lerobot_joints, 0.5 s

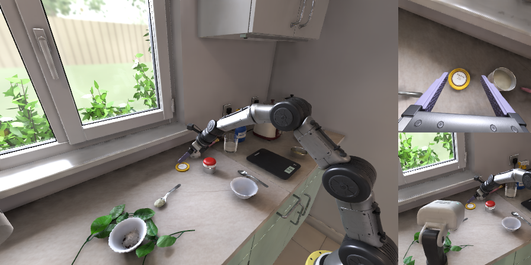R joints 0 28 19 76 33 24 132, 642 52 66, 60 22 -77, 36 -93 1, 80. Camera 71 441 528, 69 -57 -44, -64 -77 0
{"j1.pos": 0.0, "j2.pos": 27.6, "j3.pos": 18.6, "j4.pos": 76.1, "j5.pos": 33.3, "j6.pos": 23.6, "j7.pos": 132.2, "grip.pos": 100}

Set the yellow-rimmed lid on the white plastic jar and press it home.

{"j1.pos": 0.1, "j2.pos": 27.6, "j3.pos": 19.9, "j4.pos": 75.9, "j5.pos": 36.7, "j6.pos": 22.2, "j7.pos": 129.5, "grip.pos": 100}
